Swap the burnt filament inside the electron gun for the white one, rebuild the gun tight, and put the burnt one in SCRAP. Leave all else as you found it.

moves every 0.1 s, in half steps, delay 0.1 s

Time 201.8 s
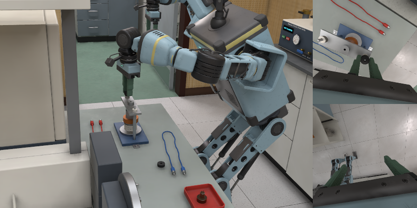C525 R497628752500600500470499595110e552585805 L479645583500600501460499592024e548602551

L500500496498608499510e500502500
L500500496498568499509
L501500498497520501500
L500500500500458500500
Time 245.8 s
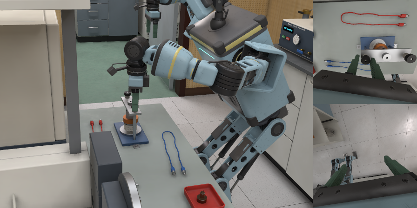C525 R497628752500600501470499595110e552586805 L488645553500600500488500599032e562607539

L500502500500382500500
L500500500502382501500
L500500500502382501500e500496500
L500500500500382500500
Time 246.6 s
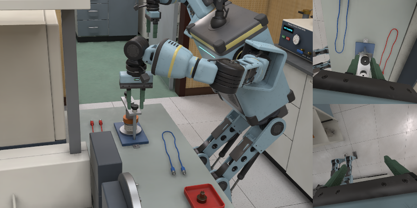C525 R497628752500600501470499595110e552585805 L488645553500600500404500472032e562605539

L500502500500382500500e499492502
L500500500500384500500
L500498500500384500500
L500498500499384502500
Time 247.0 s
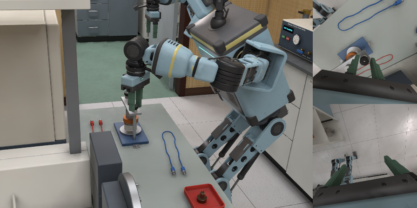C525 R497628752500600501470499595110e552585805 L488646553500600500460500408032e562604539

L500500500499384502500
L500500500502382501500e502488501
L500500500502382501500
L500500500500384500500
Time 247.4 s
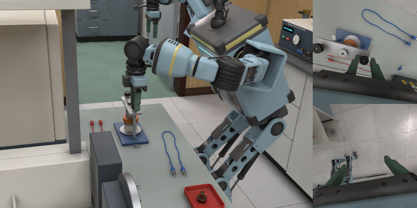C525 R497628752500600501470499595110e552585805 L488645553500600500545500411032e562603539

L500500500500384500500
L500500500502382501500
L500500500502382501500
L500500500500384500500e501488503
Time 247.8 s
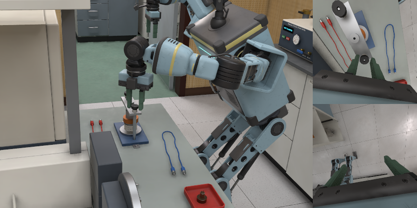C525 R497628752500600501470499595110e552585805 L488645553500600500597500477032e563602539

L500500500500390500484
L500500500500432500500
L500500500
hold
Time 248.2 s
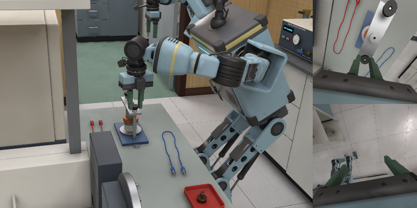C525 R497628752500600501470499595110e552585805 L488645553500600500588500548024e563601540

hold
hold
L500500500500500500490
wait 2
L500500500500550500500
L500500500500598500500
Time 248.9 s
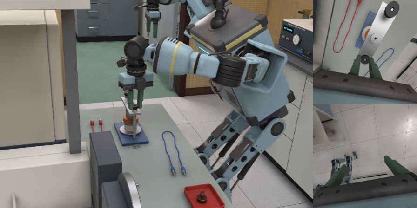C525 R497628752500600501470499595110e552585805 L488645553500600500589500545023e563601540

L502500501498616499500
L502500501498618499500
L502500501498620499500e500500500
L504500500499620497500
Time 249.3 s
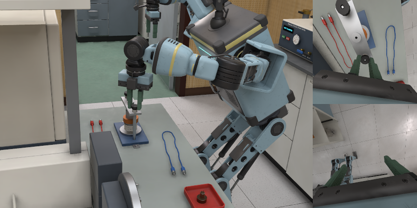C525 R497628752500600501470499595110e552585805 L487645553499600500592501461023e563602539

L504500500499618497500
L504500500499620497500
L505500499498618499500
L505500499498620499500
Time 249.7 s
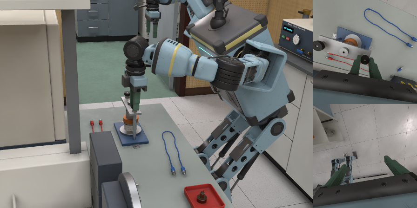C525 R497628752500600501470499595110e552585805 L487645553499600500527500404023e562603539

L504500498498618499500e500498500
L504500498498618499500
L505500496498620499500
L505500496497618498500
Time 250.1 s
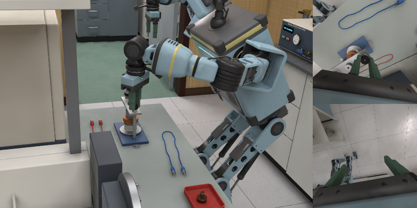C525 R497628752500600500470499595110e552585805 L487646554499600500443500418023e562604539

L505500496497618498500
L505500496498614499500
L503500495498586499500
L503500495498558499500e503498499
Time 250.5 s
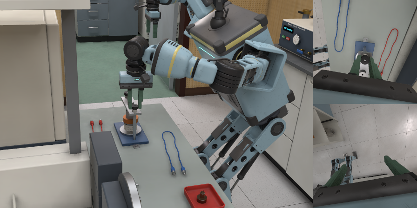C525 R497628752500600500470499595110e552585805 L487646554500600500401500488023e562606539

L503500495498544499500
L503500495498540499500
L503500495498540499500
L503500495498540499500
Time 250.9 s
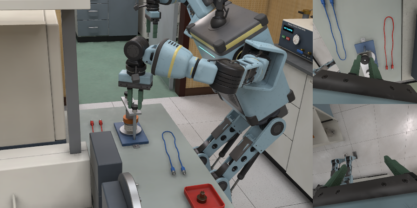C525 R497628752500600501470499595110e552585805 L487646554500600500402499522023e562606539

L503500495498540499500
L503500495498540499500
L501500494498540499500
L501500494498538499500
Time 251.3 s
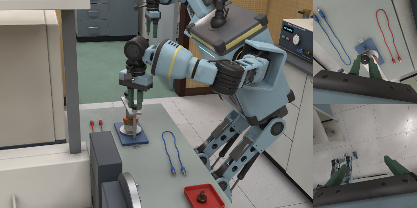C525 R497628752500600501470499595110e552585805 L487646554500600501413499550023e562606539

L501500494497530501500
L501500494497520501500
L501500494498514499500
L500500500500494500500
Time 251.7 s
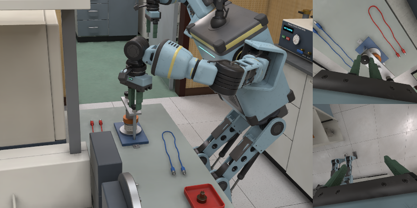C525 R497628752500600500470499595110e552585805 L487646554500600501425499566023e562607539

hold
hold
hold
hold
L501500498500514500500
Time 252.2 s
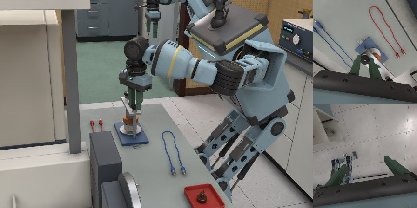C525 R497628752500600501470499595110e552585805 L487646554500600501423499564023e562607539

L501500498500528500500
L501500498500524500500
L500500500500512500511
hold
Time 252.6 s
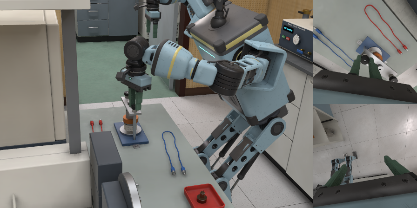C525 R497628752500600501470499595110e552585805 L488646554500600501432499573023e562607539

hold
hold
L500500500
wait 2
L500486500500464500500
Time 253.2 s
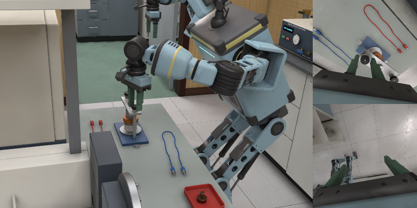C525 R497628752500600501470499595110e552585805 L488646554500600501433499574034e561607539

L503470499498430499536
L511458504498420499500
L521458508500420500500e515470497
L535458511500414500500e535454492
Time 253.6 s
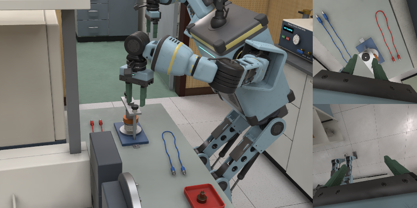C525 R497628752500600501470499595110e552585805 L488640554500600500409500542051e561605539

L549458515500404500500e547442491
L557462517502398501500e551454488
L559466518502396501500e550476485
L557474517500400500500e542486488
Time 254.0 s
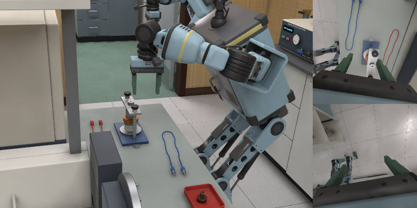C525 R497628752500600501470499595110e552585805 L498631557500600500404500473070e571594537

L554478518500404500500e541486489
L543492514501422498500
L530506508503444499500
L514510504500470500500
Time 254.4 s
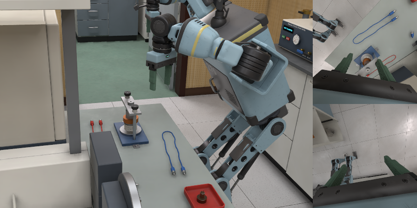C525 R497628752500600500470499595110e552585805 L510627560500600500442500418070e579592535

L503504502500490500500
hold
hold
hold
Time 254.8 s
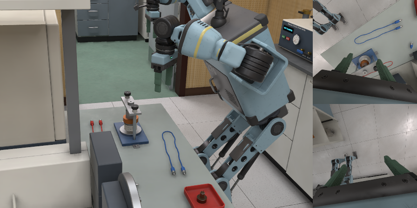C525 R497628752500600501470499595110e552585805 L511628561500600500454500411070e581593534

hold
hold
hold
hold
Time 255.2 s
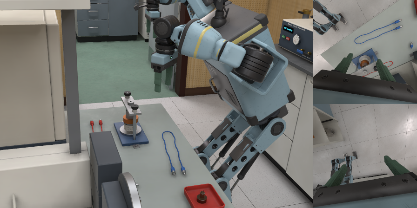C525 R497628752500600501470499595110e552585805 L511628561500600500454500411070e581593534

hold
hold
hold
hold
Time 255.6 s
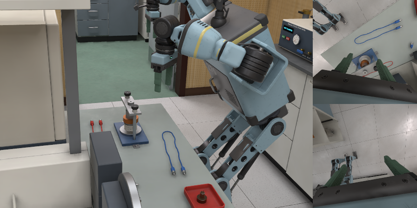C525 R497628752500600501470499595110e552585805 L511628561500600500454500411070e581593534

done
